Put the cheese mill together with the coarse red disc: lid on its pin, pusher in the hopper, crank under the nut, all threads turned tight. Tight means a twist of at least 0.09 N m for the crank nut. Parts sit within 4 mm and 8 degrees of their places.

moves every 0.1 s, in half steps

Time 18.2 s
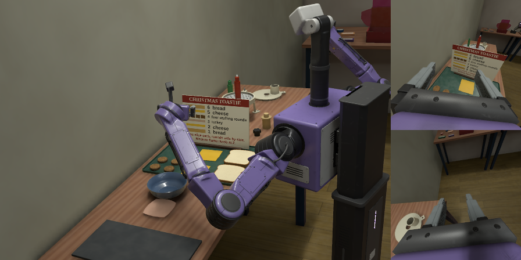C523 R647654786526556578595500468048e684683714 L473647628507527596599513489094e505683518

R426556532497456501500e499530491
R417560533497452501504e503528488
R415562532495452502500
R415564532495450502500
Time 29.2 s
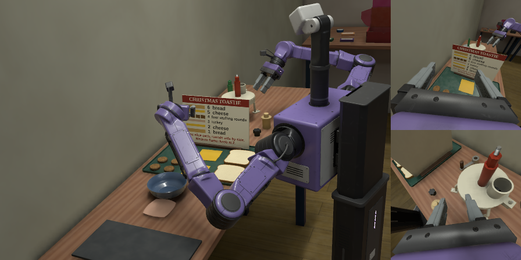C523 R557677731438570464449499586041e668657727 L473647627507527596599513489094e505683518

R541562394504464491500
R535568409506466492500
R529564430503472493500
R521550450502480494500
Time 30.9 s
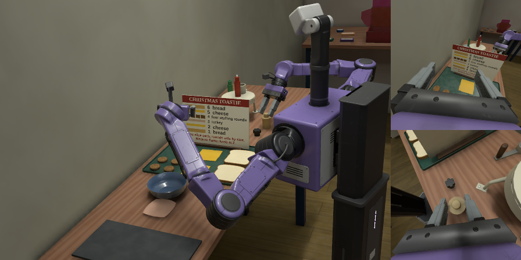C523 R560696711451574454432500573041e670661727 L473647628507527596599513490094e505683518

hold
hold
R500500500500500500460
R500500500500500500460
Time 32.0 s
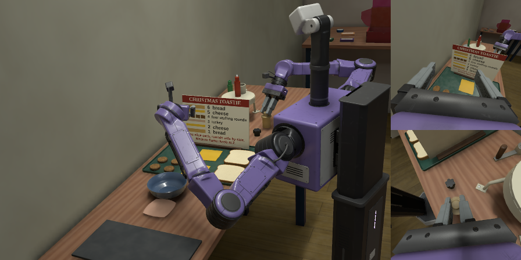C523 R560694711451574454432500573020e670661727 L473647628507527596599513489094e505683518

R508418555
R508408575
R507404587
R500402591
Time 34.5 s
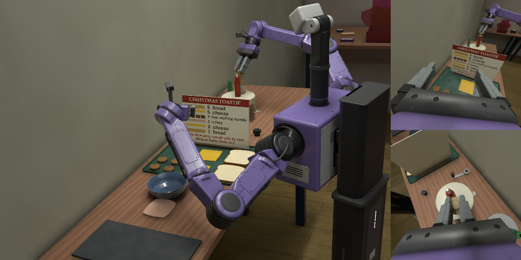C523 R537659754451574454432500573020e629637731 L473647628507527596599513489094e505683518

hold
hold
hold
hold
R501518498
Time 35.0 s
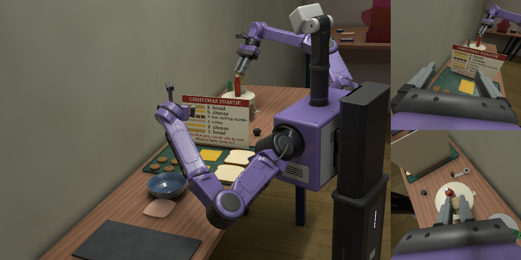C523 R537660754451574454432500573020e630638731 L473647628507527596599513489094e505683518

R501534498
R502550501
R501554503
R502546501
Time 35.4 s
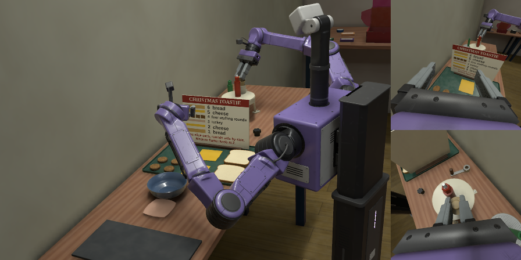C523 R537667754451574454432500573020e632640732 L473647628507527596599513489094e505683518

R500534500
R500520500
R501510498500500500520
R500504500
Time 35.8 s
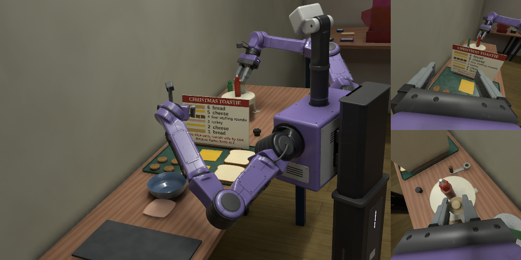C523 R537671754451574454432500573040e633642733 L473647628507527596599513489094e505683518

R500502500
hold
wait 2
R511484509
R523464514500502500500
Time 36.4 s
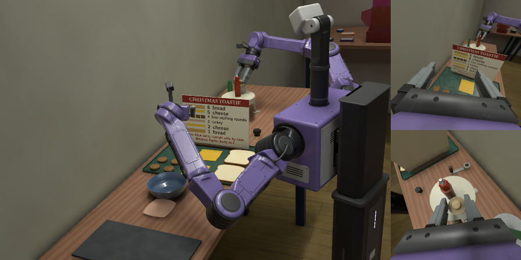C523 R537671754451574454432500573040e633642733 L473647628507527596599513490094e505683518

R538440496500510500500e540476486
R547428465500520500500e574476483
R547426428500532500500
R536436402500540500500
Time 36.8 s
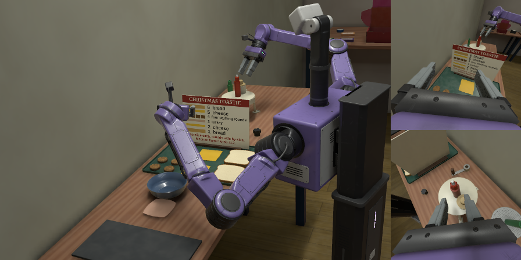C523 R544661751447574459439500579040e643639730 L473647628507527596599513489094e505683518

R510460385500546500500
R481488382500548500500
R450518389498550499500
R429542399498548499500
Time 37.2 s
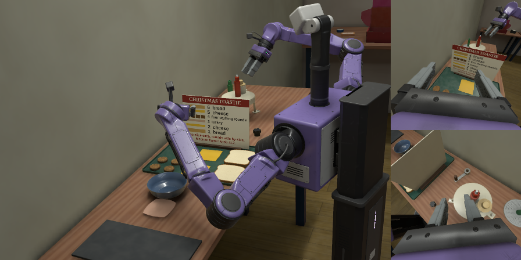C523 R543657733438574475462499593040e655639727 L473647628507527596599513489094e505683518

R418564416498548499500
R411580431499546502497
R411594448499544502497
R411604459499544502500
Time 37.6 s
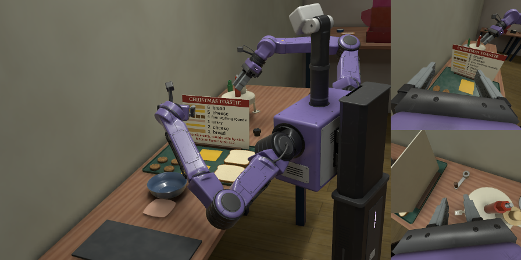C523 R529668720434574492488499599037e649633726 L473647627507527596599513490094e505683518

R414612471497544501500
R416616478500544500500
R422616485500542500500
R428612490500540500500
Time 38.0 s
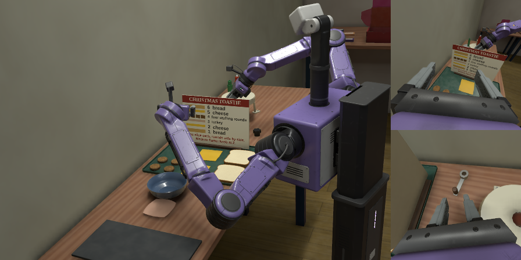C523 R517684716434574506510500600037e632625723 L473647628507527596599513490094e505683518

R443594496499534502500e393476467
R459572500500526500500
R475542503
R488522502500508500500
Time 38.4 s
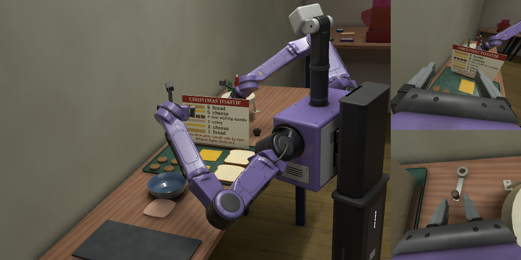C523 R507699715436575518528500596037e617622719 L473647627507527596599513490094e505683518

hold
R499502502
hold
hold
R490510503
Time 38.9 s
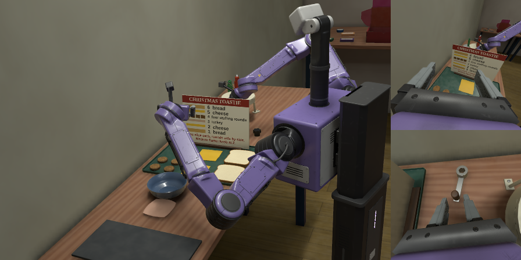C523 R507700715436574519529500596037e616623719 L473647628507527596599513490094e505683518

R482520506
R475528507
R475530509
R479524509
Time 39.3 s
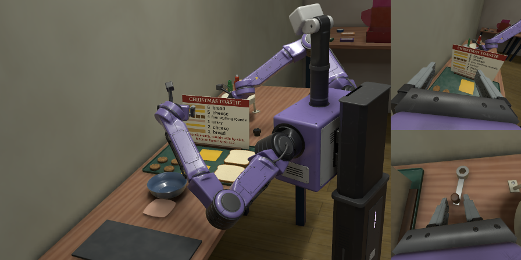C523 R503704716436575519529500596037e612625719 L473647628507527596599513490094e505683518

R485518505
R490512503
hold
hold
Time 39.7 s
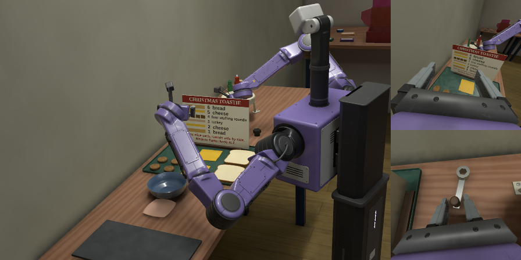C523 R501706717436575519529500596037e610626719 L473647628507527596599513490094e505683518

hold
hold
R500500500500500500463
hold
hold
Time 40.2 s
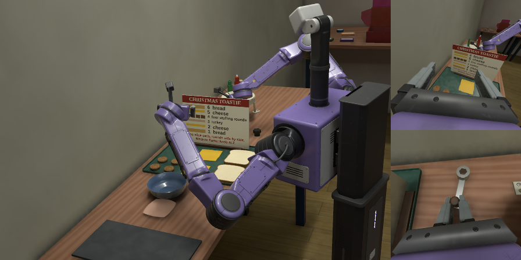C523 R501706717436574519529500596018e609626719 L473647628507527596599513490094e505683518

hold
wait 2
R502478501
R505456504500504500500
R508434507502516501500
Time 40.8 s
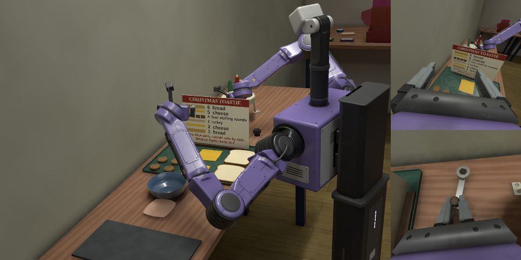C523 R501704717436575520530500595018e610625719 L473647628507527596599513489094e505683518

R513426512502532501500
R515422515500544500500
R517422516500550500500
R519422517500550500500
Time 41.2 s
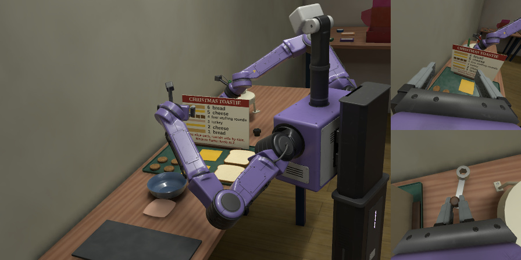C523 R503692719442574532549500587018e612619714 L473647627507527596599513490094e505683518

R521420517500550500500
R522420515500550500500e495458444
R522420515500552500500
R524422514500552500500
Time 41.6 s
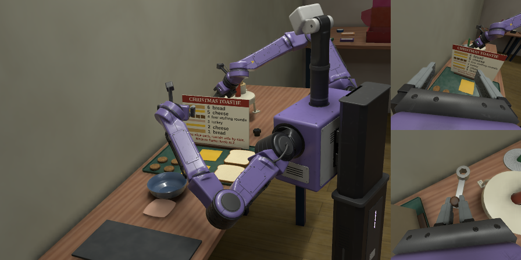C523 R507679722453575547571500570018e612612705 L473647628507527596599513489094e505683518

R525422512500552500500
R526422511500552500500
R529422510502552501500
R530424506502550501500
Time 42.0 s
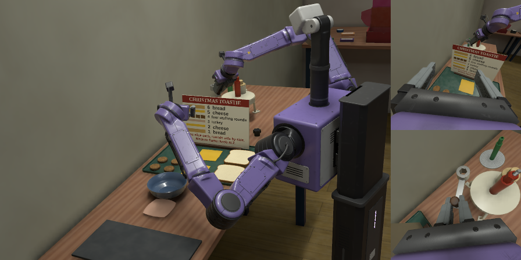C523 R511666724469575559589501546018e610608696 L473647628507527596599513490094e505683518

R531426504500550500500
R533428503500550500500
R535434504501552498500
R541442506501550498500
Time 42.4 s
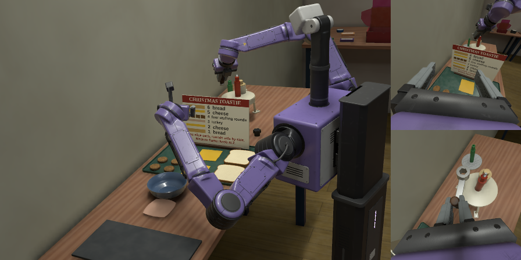C523 R516654725487575565598501519018e607605688 L473647628507527596599513490094e505683518

R545452507501548498500
R544468509500540500500
R537482509502530501500
R524494505
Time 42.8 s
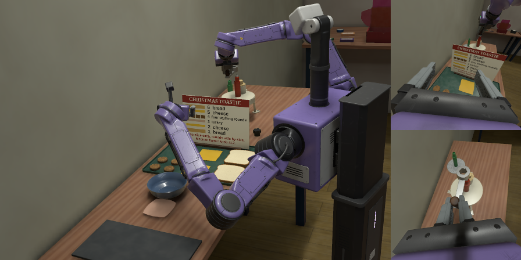C523 R523648726503575566600500495018e605604683 L473647627507527596599513490094e505683518

R512498503500508500500
hold
hold
hold
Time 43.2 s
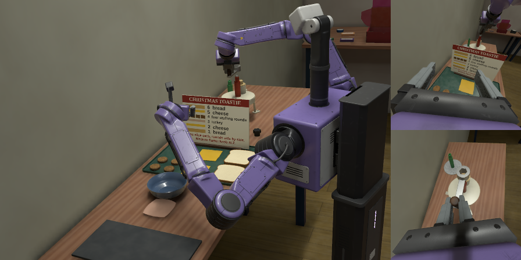C523 R525648727505575566600500492018e605604682 L473647627507527596599513490094e505683518

R500516500
R500530500
R500540500
R500540500
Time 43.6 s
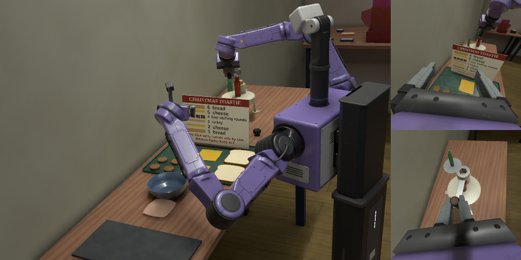C523 R525652727505575566600500492018e605604683 L473647628507527596599513490094e505683518

R500538500
R500536500e495502502
R500534500
R500530500
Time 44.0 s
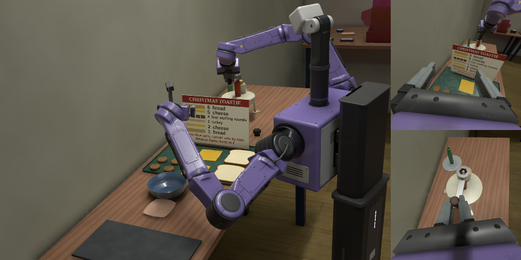C523 R525658727505575566600500492018e605605684 L473647628507527596599513490094e505683518

R500522500
R500512500500500500520
hold
hold
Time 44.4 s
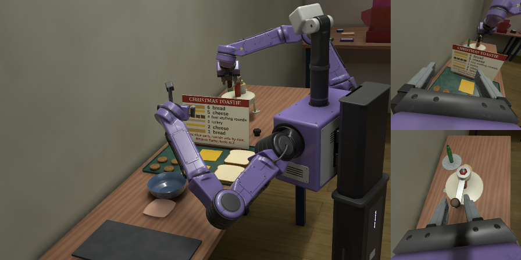C523 R525660727505575566600500492038e604605685 L473647627507527596599513490094e505683518

hold
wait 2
R499484487
R499472471498500499500
R502480464489494500500
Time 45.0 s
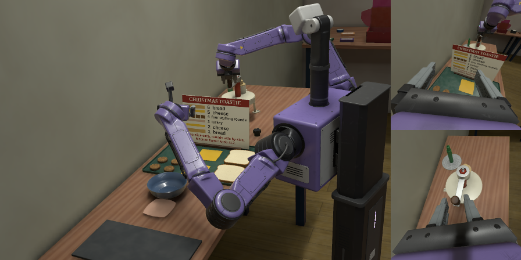C523 R524659725505575566600500492038e604605684 L473647628507527596599513490094e505683518

R509504463480488501503
R524538462470480500500
R540564456463476500500
R550582447459474500500
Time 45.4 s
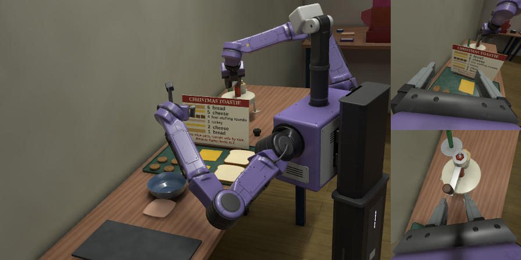C523 R528664717499585553600499503041e610604689 L473647628507527596599513489094e505683518

R556590438458474498504
R556596437457474495500
R554598438457474493500
R554600442455474493500e539534568
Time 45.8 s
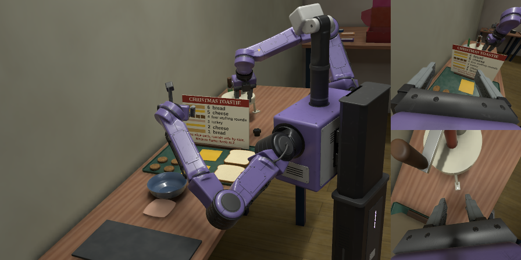C523 R536678709495594534599500516045e620607701 L473647627507527596599513489094e505683518

R553600444458474491503e532538565
R552598446459474490500
R547592448461476489500
R539578458467480491500
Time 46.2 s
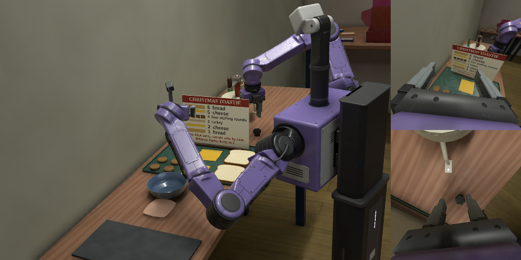C523 R546696699498600508595500532048e624614711 L473647627507527596599513489094e505683518

R530558469475482492500
R518534482487472495500
R510516491493454497500
R503506497498426499500
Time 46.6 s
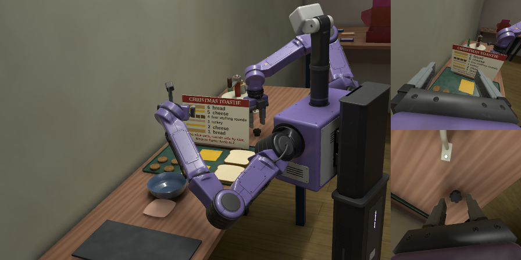C523 R549701696500600500587500549048e625618716 L473647627507527596599513490094e505683518

R500502500500402500500
R500500500500386500500
R500500500500382500500
R500498500500390500500
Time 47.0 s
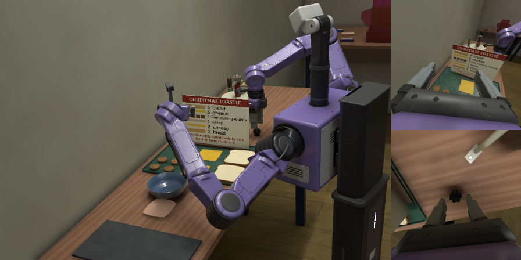C523 R549702696500600500542500591048e625621719 L473647628507527596599513489094e505683518

R500500500500406500500
R500500500500432500500
R500500500500456500500
hold
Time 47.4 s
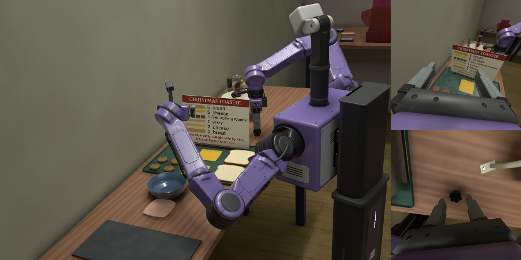C523 R549702695500600500506500600048e625622720 L473647628507527596599513490094e505683518

R500500500500490500500
hold
hold
hold
R500512500
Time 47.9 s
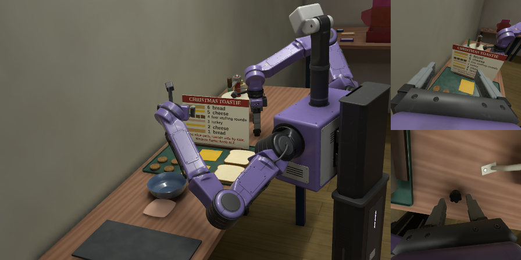C523 R549702696500600500503500600048e625622720 L473647628507527596599513490094e505683518

R500526500e491502501
R500538500
R500540500
R500534500
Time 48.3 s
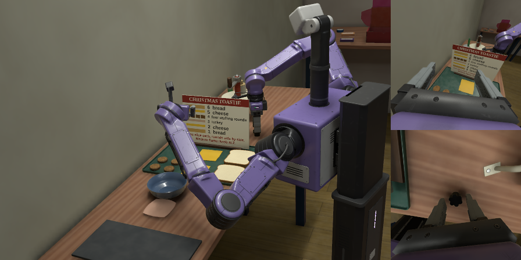C523 R548707696500600500503500600048e623623721 L473647628507527596599513490094e505683518

R502524501
R502514501
R500508500
hold
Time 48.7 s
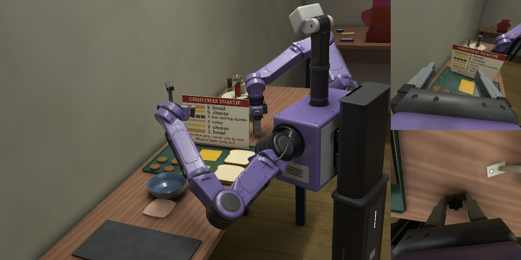C523 R549710696500600500503500600048e622624721 L473647628507527596599513490094e505683518

hold
hold
R502500501500500500460
R502500501500500500460
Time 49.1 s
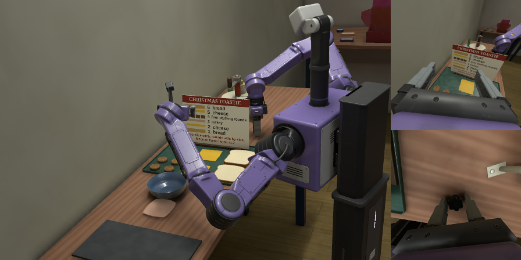C523 R549710696500600500503500600030e622624721 L473647628507527596599513490094e505683518

R500500500500500500460
R500500500500500500490
R500500500500500500490
R500500500500500500490
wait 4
R501478503
R500456506500498500500
R498430521500486500500
